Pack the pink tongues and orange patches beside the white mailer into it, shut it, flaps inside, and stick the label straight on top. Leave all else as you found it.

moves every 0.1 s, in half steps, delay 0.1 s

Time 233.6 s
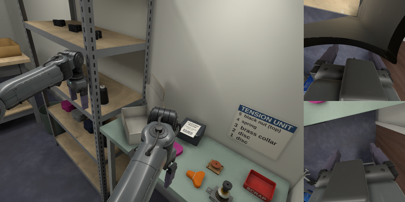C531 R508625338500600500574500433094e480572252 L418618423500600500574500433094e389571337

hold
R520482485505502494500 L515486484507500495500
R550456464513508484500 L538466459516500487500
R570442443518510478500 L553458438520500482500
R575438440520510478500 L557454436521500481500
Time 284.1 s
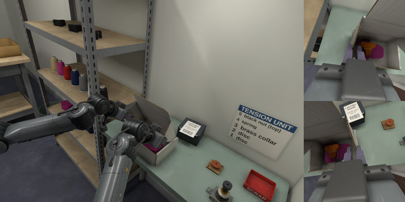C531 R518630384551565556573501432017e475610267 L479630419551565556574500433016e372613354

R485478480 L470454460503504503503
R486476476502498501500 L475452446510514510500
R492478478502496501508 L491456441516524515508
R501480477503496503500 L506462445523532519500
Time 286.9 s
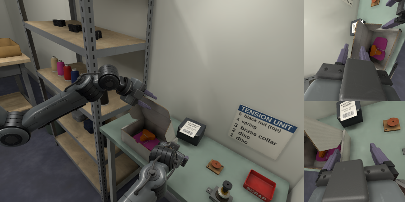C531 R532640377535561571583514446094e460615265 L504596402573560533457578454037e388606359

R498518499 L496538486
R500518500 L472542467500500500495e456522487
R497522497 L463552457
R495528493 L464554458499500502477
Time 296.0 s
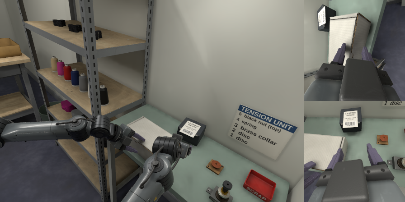C531 R536630379540559570589491456069e468613263 L494646389569567529452571448051e366612359

R508482522485482467490 L498506499
R508482522487482466500 L493482496
R508484519488482467491 L483458496500500500488
R508484519487482469500 L465440502504504501500
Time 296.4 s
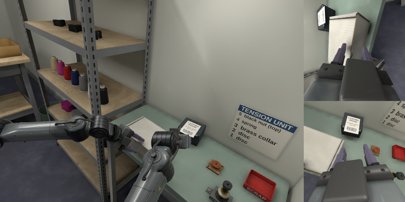C531 R538626384546555570588461473046e480609262 L492643389569567529452571448050e364613359

R506482521485482467491 L449430512509508502467
R507480523488482467500 L434424524513512500500
R508482522488482467490 L425420529517514498460
R508484519485482467500 L422420529517516498500e446504490
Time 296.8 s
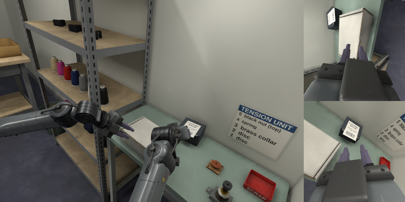C531 R540623388549551571580441488031e486605262 L480629392570565529449575457020e356613361

R506484521485482467500 L421420531518518500500e463504482
R508482522487482469497 L422420532518518500500e478502492
R508482522487482469500 L426424530517516498500
R508482522488482467500 L450452521510510500500
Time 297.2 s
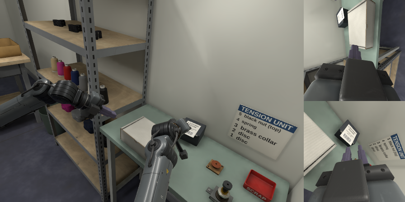C531 R541619392551546572563422505024e494600264 L463611399575560529446580475000e347613359

R506482521488482467500 L477482509504504501500
R508484519485482467500 L496496502
R506482521485482467500
R505482522487482469500
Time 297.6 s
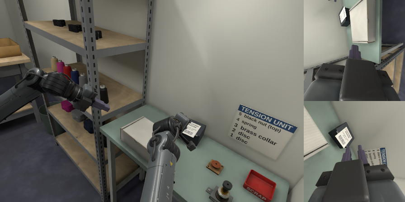C531 R543615397552541575540411521024e500595266 L458607401576559528445581480000e346612361

R505484519488482470500
R504490511492488481500
hold
hold
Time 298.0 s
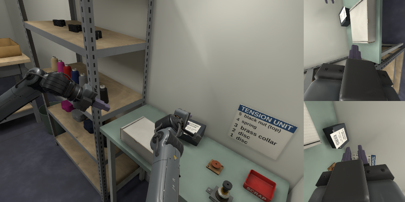C531 R544612400551538578520407531024e504591268 L458607401576559528445581479000e346612361

hold
R500504500 L500504500
R500516500e499518502 L500516500e501518498
R500534500e499536502 L500532500e503536500
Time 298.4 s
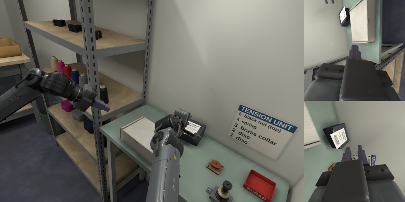C531 R544614400551537578521407531024e504592268 L458608401576559528445581479000e346614361

R498546499e499544502 L498546499e498544499
R500550500e499544502 L500552500e492542494
R500548500e499542502 L500550500e494542495
R500542500e500542500 L500544500e497542497
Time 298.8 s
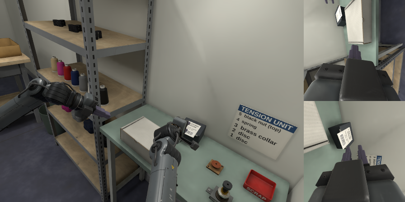C531 R544623400551538578521407531024e503600268 L458618401576559528445581479000e345621360

R500538500e500540500 L500538500e502540501
R500534500e502538501 L500534500e505540504
R500524500e503536500 L500524500e511538509
R500510500 L500512500
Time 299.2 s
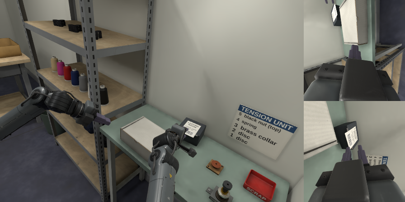C531 R544632400551538578521407531024e504611268 L458626401576559528445581479000e346632361

hold
hold
hold
hold
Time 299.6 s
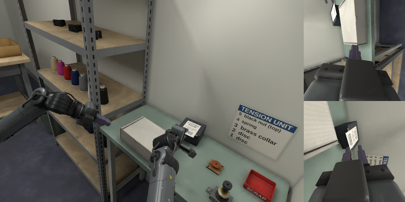C531 R544632400551538578521407531024e504611268 L458627401576559528445581479000e346632361

R509516515 L500500500
R519530531
R521534535
R520530532
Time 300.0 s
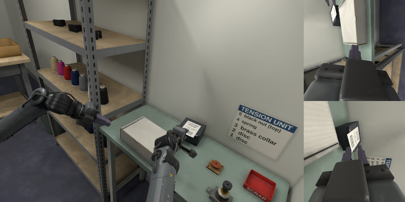C531 R546636405551538578521407531024e503611272 L458627401576559528445581479000e346632361

R520524526498500499500
R517518524498500499496
R514510521
R510506519500500500486
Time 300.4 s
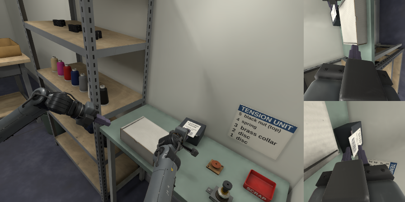C531 R550641411551538577520407532024e501609280 L458627401576559528445581479000e346632361

R510502513
R505500509500500500486
R503500505
hold
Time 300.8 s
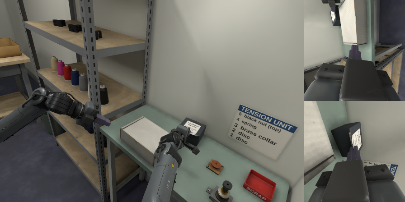C531 R552641413551537578520407531000e500608284 L458627401576559528445581479000e346632361

hold
R503486503500500500500
R502468504501500498500
R500448500504500498500
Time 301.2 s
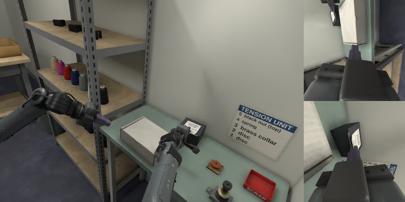C531 R552638414551536578520407531000e501607284 L458627401576559528445581479000e346632361

R492444491504500498500
R477448484
R463458482503502497500
R442474486503506497500
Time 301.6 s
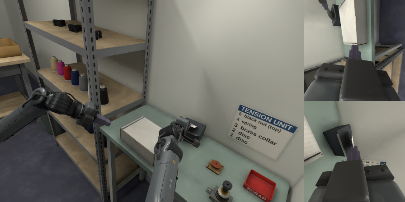C531 R548626411552534578518406528000e503608279 L458627401576559528445581479000e346632361

R425492488501508498500
R415498490503508500500
R412502490503508500500
R412502490501508498500
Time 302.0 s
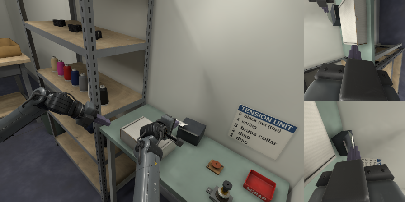C531 R532625409557532576519405526000e500611277 L458627401576559528445581479000e346632361

R415502490500510500500
R415500490500510500500
R415500490501508498500
R414500489501508498500
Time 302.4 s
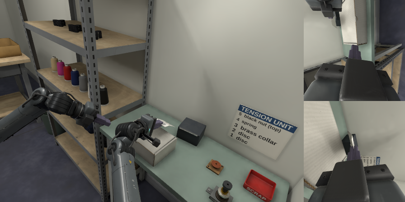C531 R513625406561532572521405524000e496613281 L458627401576559528445581479000e346632361

R421500490501508498500
R451500496501506498500e487490535
hold
R503498500
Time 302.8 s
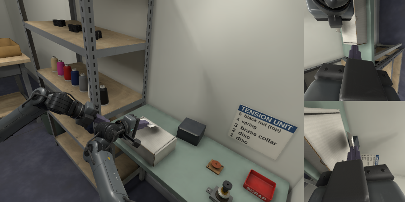C531 R499626405565531570521405523000e492612289 L457627401576559528445581479000e346632361

hold
R500502500 L506500502
R496514499 L539504516500506500500
R494528495 L577508529500512500500
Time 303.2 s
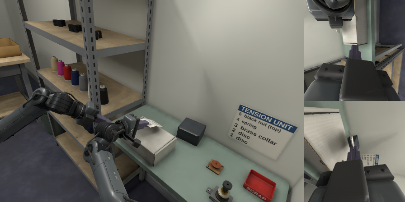C531 R499627404565531569521405523000e492612289 L461627402576559527444581480000e349632363

R492536488499500502500 L595508536500516500500
R487540481496500505500 L593510535500516500500e574480539
R484540485492500506500 L590514529500514500500e570480531
R490536490488500511500 L588518525500514500500e566476530
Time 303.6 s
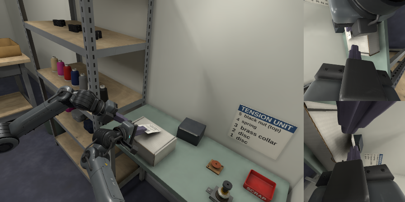C531 R496635401564535568523406526000e490615287 L482630409579559518442581487000e365628372

R497524497487500513500 L586520524500514500500e563472528
R500518500487500513500 L584522520500514500500
R500512500488500511500 L580524516500514500500
R498506499490500510500 L572526513501514498500
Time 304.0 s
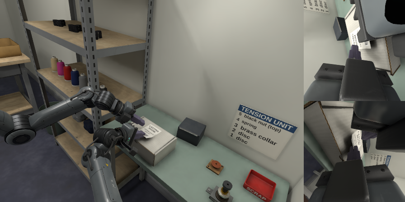C531 R496640401561547564532412534000e488617285 L500634414580559509441581493000e379621378

R500502500 L560528505501514498500
L546530501500512500500
L524528499
R500500500500500500513 L507524501
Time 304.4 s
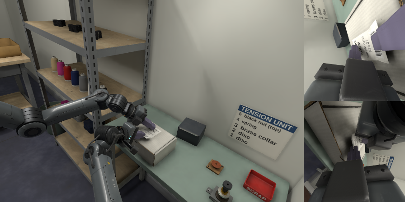C531 R496640401559550563534413536000e488617285 L511640415581559503441581498000e387615381

R500496500 L498516499
R502494501
hold
R502498501
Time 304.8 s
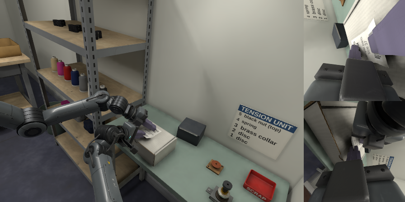C531 R496639401559550563534413536014e488617285 L511641415581558503442581498000e387616380

hold
hold
hold
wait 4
R500500497
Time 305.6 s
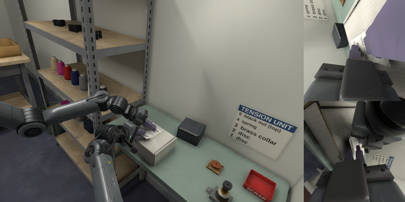C531 R496639401559550563534413536014e488617285 L511641415581558503442581498000e387616380

hold
hold
hold
R490494490
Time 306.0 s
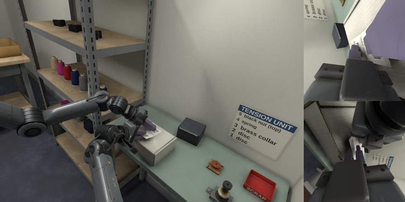C531 R496639401559550563534413536014e488617285 L511641415581558503442581498000e387616380

R482486480
R481484476
R487482474500500500510
R516480461
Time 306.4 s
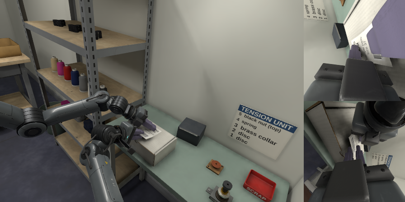C531 R493636397559550564534413536014e492615285 L511641415581558503442581498000e387616380

R546478447498500499520 L497508497
R558478439 L494496495499496502500
R559478437500500500510 L489486488499492502500
R559478437 L475488474
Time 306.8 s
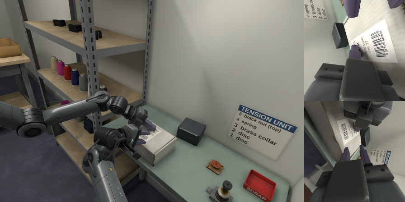C531 R503631386559550563533413537040e500614270 L510640414581558504442581497000e385617379

R559478440500500500504 L465500464e466532475
R545484454 L473514473
R528490472 L489520488
R513494490 L497514500
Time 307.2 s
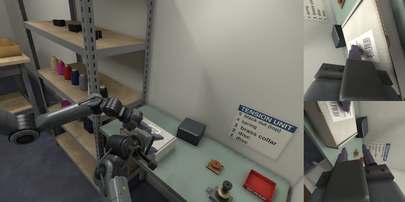C531 R513627374559550563534413537048e500616256 L504641408581559505441581496000e380622376

R506498499 L499506502
L496496499500496503500
L489484491500492503500
L476486473
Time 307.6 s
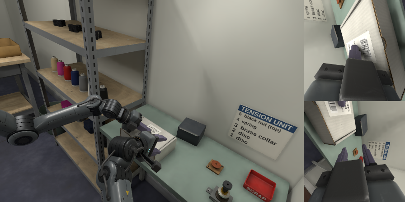C531 R515626373559550563533413537048e500616255 L504641408580559507441581495000e379623375

L466498462
L474516471
L490522490
L500514500
